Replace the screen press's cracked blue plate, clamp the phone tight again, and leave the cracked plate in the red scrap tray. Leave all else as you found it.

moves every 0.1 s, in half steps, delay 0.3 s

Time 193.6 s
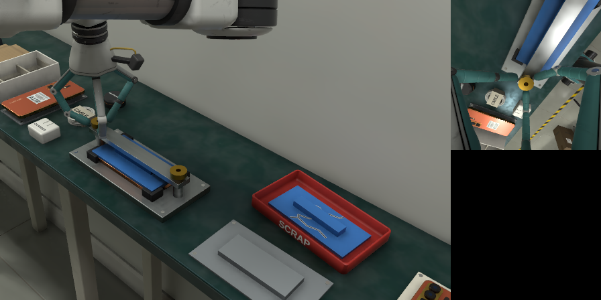C536 R447647464500600500441500419036t500476667i521512667m479512667e503549396

R497498500500354500500
R497498500500394500500
R497498500500440500500
hold
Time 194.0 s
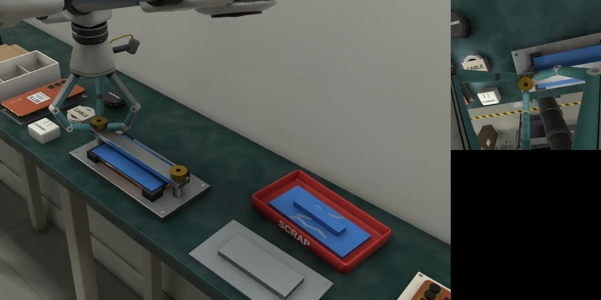C536 R447647464500600500523500403036t500476667i521512667m479512667e503543398

hold
hold
hold
Rt500505500i496497500m504497500
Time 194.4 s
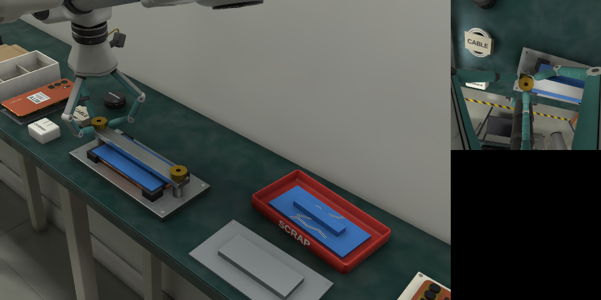C536 R447647464500600500556500417036t500476667i521512667m479512667e502541398

R498498501500502500500i492495500
Rt500505500i496498500m504498500
R497498500500504500500t500499500i501500500m504498500
Rt500506497i493496496m507496496
R497498500500510500500t500512493i486492492m513492492
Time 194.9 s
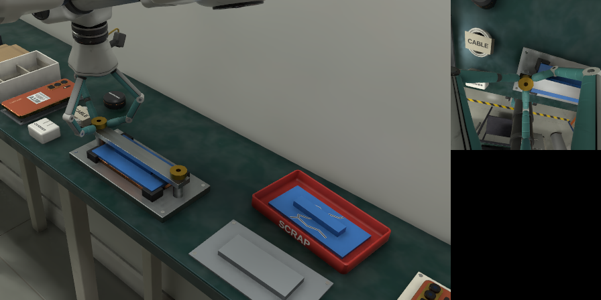C536 R447647464500600500556500417027t500480667i517510668m482510667e502541398

R498498501500544500500t500513493i484492492m513492492
R497498500500584500500i486492492e500512497
R497498500499614498500t500511494
R497498500499628498500
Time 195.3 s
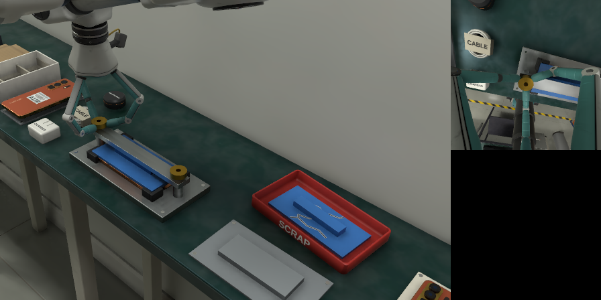C536 R447647464500600500553500415024t500482666i516509667m484509666e503541398

R497498500500632500500
R497496500502634499500
R497496500500634500500
R497496500500634500500e501528489
